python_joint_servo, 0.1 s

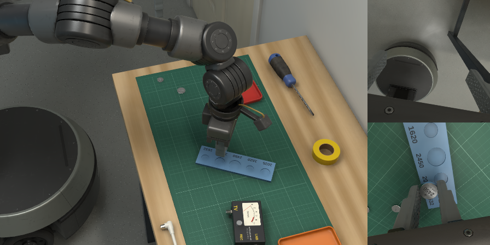R joints -52 140 13 69 -51 44 -33, 556 -583 40, 0 1 -100, -54 -84 0, 24. L joints 126 -19 -130 76 -44 45 -168, 521 -83 65, 0 0 -100, 0 -100 0, 110. Torso joints 571. Camera 286 -1301 1054, 16 61 -77, 96 -26 -1
right.servo_j([-0.908, 2.442, 0.226, 1.198, -0.884, 0.765, -0.576])
right.gripper.move(0.024)
left.servo_j([2.207, -0.333, -2.267, 1.330, -0.768, 0.780, -2.937])
left.gripper.move(0.110)
torso.move(0.571)

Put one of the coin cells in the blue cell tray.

right.servo_j([-1.022, 2.479, 0.175, 0.979, -0.831, 0.895, -0.642])
right.gripper.move(0.021)
